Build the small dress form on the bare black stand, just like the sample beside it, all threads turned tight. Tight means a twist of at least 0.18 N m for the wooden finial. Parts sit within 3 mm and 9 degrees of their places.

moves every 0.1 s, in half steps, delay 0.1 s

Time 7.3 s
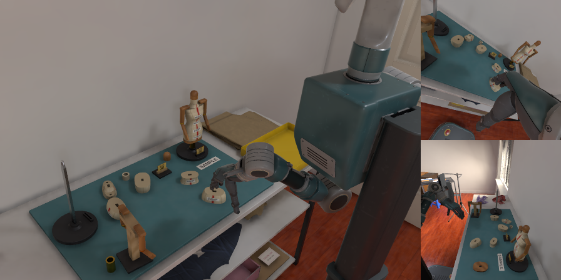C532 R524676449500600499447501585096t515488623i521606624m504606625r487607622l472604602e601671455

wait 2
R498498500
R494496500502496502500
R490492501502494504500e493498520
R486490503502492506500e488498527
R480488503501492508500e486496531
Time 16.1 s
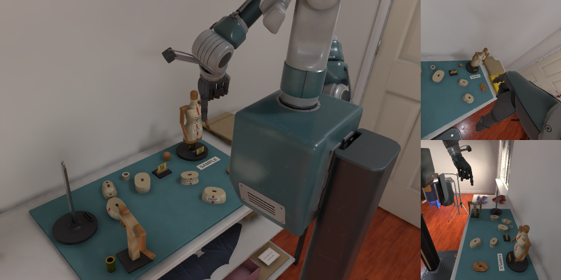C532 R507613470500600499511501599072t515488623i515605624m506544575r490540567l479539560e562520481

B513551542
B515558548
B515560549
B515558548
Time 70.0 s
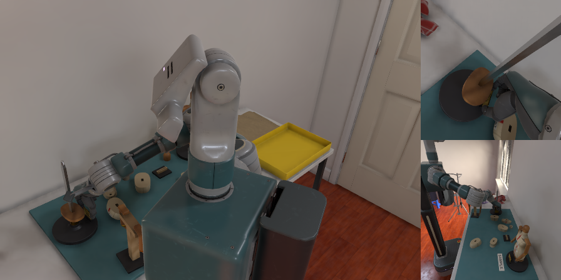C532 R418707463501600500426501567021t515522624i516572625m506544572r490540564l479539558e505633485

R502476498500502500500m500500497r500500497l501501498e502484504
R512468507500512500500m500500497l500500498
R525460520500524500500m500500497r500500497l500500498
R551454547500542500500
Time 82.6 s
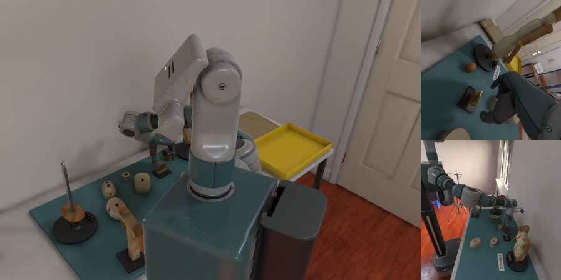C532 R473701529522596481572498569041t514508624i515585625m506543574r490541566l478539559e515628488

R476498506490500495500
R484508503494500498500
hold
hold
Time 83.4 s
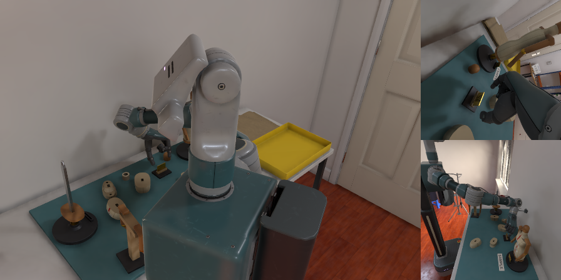C532 R469701531524594475572500569041t514508624i515585625m506543574r490541566l478539559e509629487

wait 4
R502498498
hold
hold
hold
R500520498t500505500i500495500
R500538498
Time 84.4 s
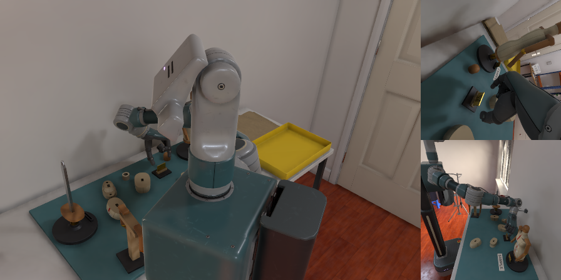C532 R469701531524594475572500569041t514508624i515585625m506543574r490541566l478539559e509629487

R500540498i500495500
R498528498t500503500i500495500
R500514496t500503500i500495500
Rt500503500i500495500
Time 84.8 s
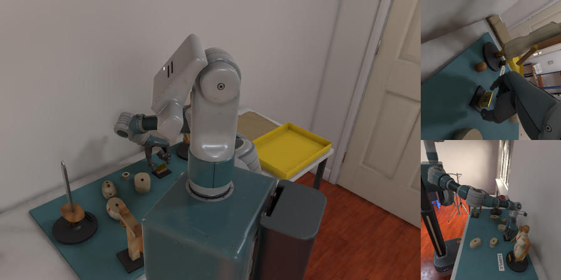C532 R469709531524594475572500569032t514514624i515578625m506543574r490541566l478539559e506633485

Rt500504500i500495500
Rt500504500i500495500
Rt500504500i500495500
Rt500504500i500495500
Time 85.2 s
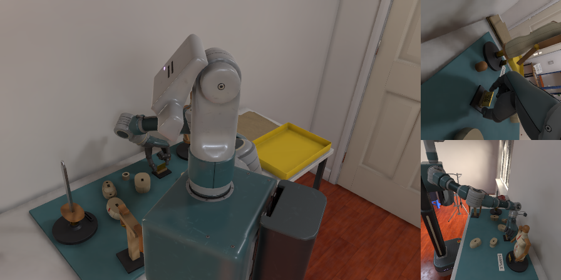C532 R469709531524594475572500569025t515518624i515573625m506543574r490541566l478539559e506633485

Rt500504500i500501500
Rt500504500i500501500
Rt501504499i501494499
Rt501508498i502486497m500500497r500500497l501501498
Rt501512497i502482496
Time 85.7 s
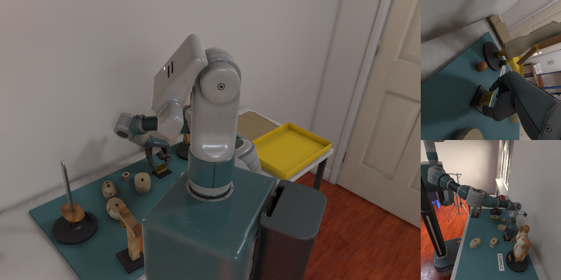C532 R469709531524594475572500569022t515521624i515573625m506543574r490541566l478539559e506633485

Rm500500497r500500497l501501497
R502492496t501514498i501486497m500500497r500500497
R502486496m500500497l500500498
R500478498m500500497r500500497l500500498
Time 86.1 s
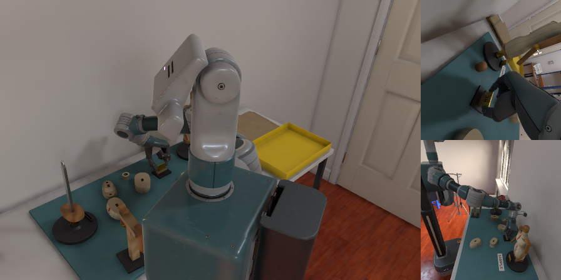C532 R469708531524594475572500570021t515521624i515571625m506544570r490541562l479540556e507633486

R500476498500498498500
R502476496500488498500m500500497r500501497l500501498e508482504
R500478494500472500500
R498474494502454500500m500500497r500501497l500501498
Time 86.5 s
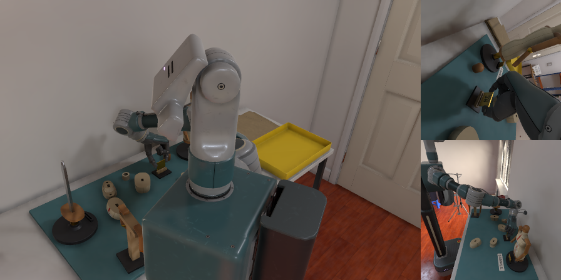C532 R469704531526594476567500574021t515521624i515571625m506544566r490541559l478540554e510629487

R499474492502440500500
R497474492500432500500
R495478492500430500500m500501498r500501499l500501499
R495480490500430500500
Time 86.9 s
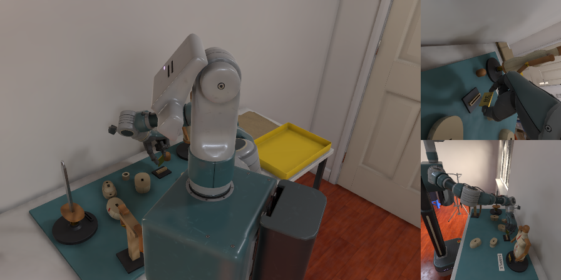C532 R468699530534594490529499596021t515521624i515571625m506544564r490542557l478541552e522625489

R497482490500430500500
R497482488502430500500
R495482484502430500500
R491484479500430500500
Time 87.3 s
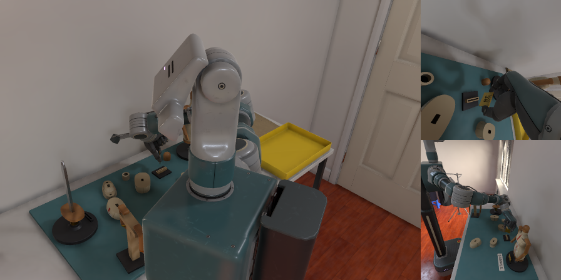C532 R467695529534594509478499598022t515521624i515571625m506545562r490543556l478542551e535621488

R489484477500430500500
R486482473500430500500
R484482467500430500500
R480482463500430500500
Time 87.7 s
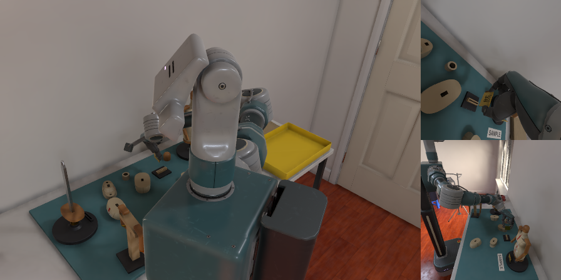C532 R464692525526593525433499574022t515521624i515571625m506545562r490543556l478542551e547618486

R479482459500430500500
R475482452500430502500
R471482446500430502500t500514497
R468480440500430500500
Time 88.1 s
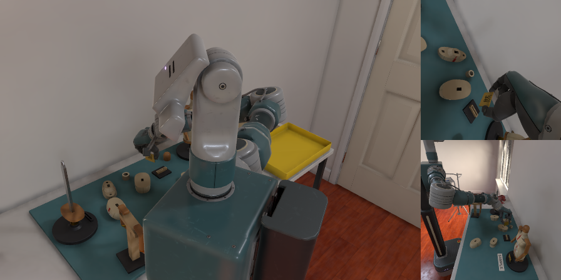C532 R459689518512593534407499537022t515521624i515571625m506545562r490543556l478542551e553617484

R462480433500430500500
R456480427500430500500
R453482421500430500500
R451482419500428500500
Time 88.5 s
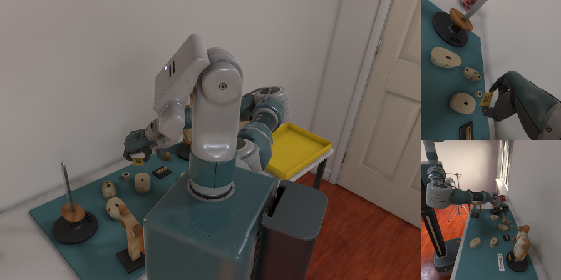C532 R449685502492593535402499481022t514521624i515571625m506545562r490543556l478542551e553616484

R449484419500428500500
R451490421500428500500
R454494427500428500500
R458498433500428500500e435504516
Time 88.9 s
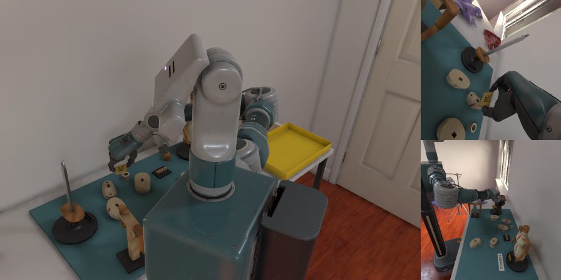C532 R439682488477593528420498441022t514521624i515571625m506545562r490543556l478542551e546618486

R460502439500428500500e427504513
R461506447500428500500e417510511
R465516452498428500500
R466520460500430500500
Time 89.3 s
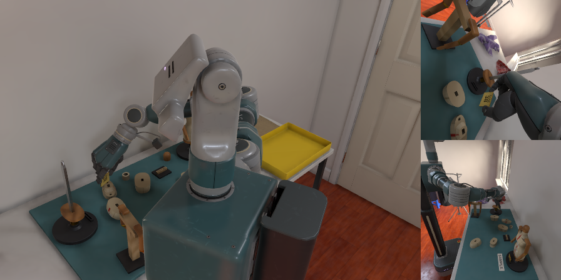C532 R429683474466593511466498406022t514521624i515571625m506545562r490543556l478542551e527621489

R470526466500430500500
R474530472500430500500
R475536478500430500500e401524482
R477540483500430500500e399522474
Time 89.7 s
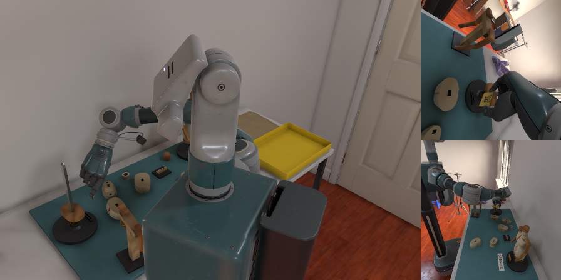C532 R423688468464593494510497401022t514521624i515571625m506545562r490543556l478542551e512625488

R479542487502430500500e394520467
R485544489502436500500
R487540491502444500500
R492532494500458500500
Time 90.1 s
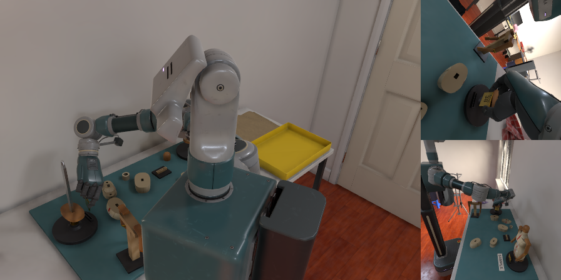C532 R419698464471593477556497417022t514521624i515571625m506545562r490543556l478542551e491630482

R496524496500474500500
R502512498502488500500
R502502498502496500500
hold
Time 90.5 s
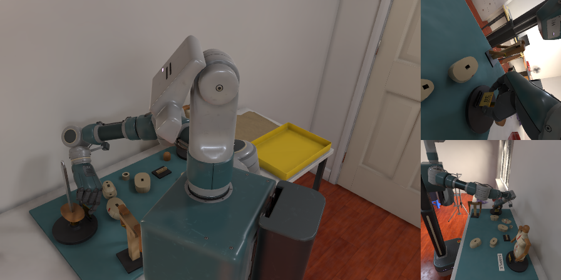C532 R418703464477593471573497432022t514521624i515571625m506545562r490543556l478542551e483633477

hold
hold
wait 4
R504500498500500504500
R506500498499500510500
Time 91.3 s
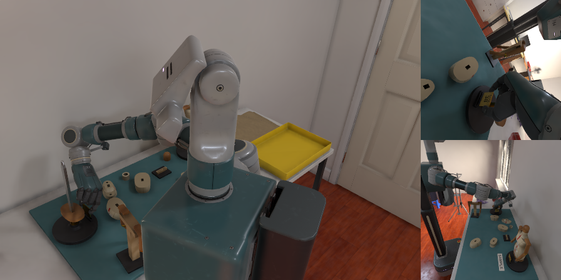C532 R418703464477593472573498432022t514521624i515571625m506545562r490543556l478542551e483633477

R508502499501502516500
R510500501501504520500
R510502501499504520500
R510502499499502520500
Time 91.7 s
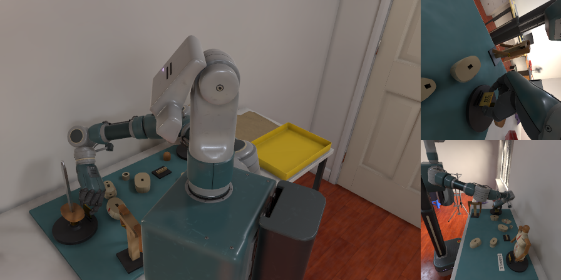C532 R419703464465590472572506430022t514521624i515571625m506545562r490543556l478542551e492633481

R506502498499502514500
R504500498
R502502496
R500504496
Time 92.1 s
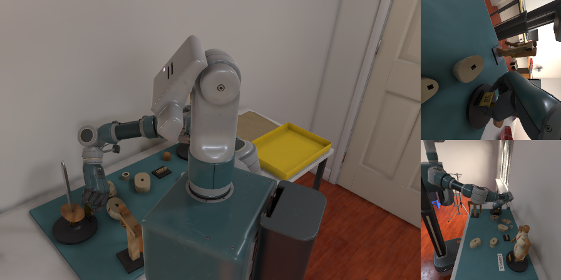C532 R419704465458586472570512429022t514521624i515571625m506545562r490543556l478542551e495633482

R500504498
R504504500
hold
R504500498502500498500
